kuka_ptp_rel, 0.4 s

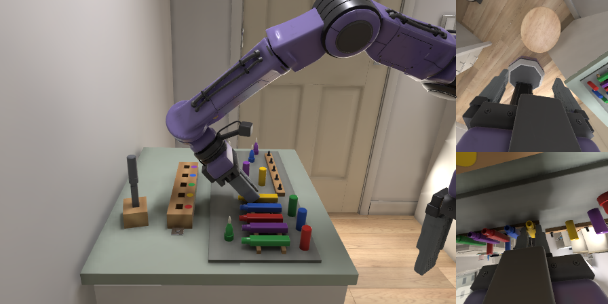R joints 113 11 -35 74 60 -106 20, 403 -448 35, -54 36 -76, -56 -83 0, 17. L joints 142 -4 40 91 -5 -69 67, 475 -7 165, 0 0 -100, 0 -100 0, 94. Torso joints 693. Camera 834 57 421, -54 -74 -40, -82 58 3

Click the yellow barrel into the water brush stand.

R: PTP_REL {A1 7.38, A2 -5.15, A3 -3.76, A4 9.14, A5 -1.86, A6 10.89, A7 -7.64}
R: GRIP(0.0)
L: PTP_REL {A1 0.03, A2 0.04, A3 0.00, A4 0.06, A5 -0.01, A6 0.03, A7 -0.01}
